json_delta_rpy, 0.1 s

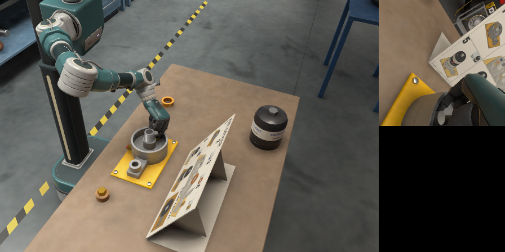R 486 -202 76, -6 -34 -94, 98 -17 0, 10, tips 15 27 124, 16 60 126, 7 45 63, -10 42 56, -22 42 51. Base. Camera 875 -1130 1053, -20 71 -68, 95 32 6

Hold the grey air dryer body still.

{"arm": {"position": {"x": 0.0, "y": 0.1, "z": 8.0}, "rotation": {"roll": 0.1, "pitch": 0.0, "yaw": 0.5}, "grip": 0.13, "thumb": {"thumb_x": 0.0, "thumb_y": -2.2, "thumb_z": 0.1}, "index": {"index_x": -0.2, "index_y": 2.1, "index_z": 0.2}}}
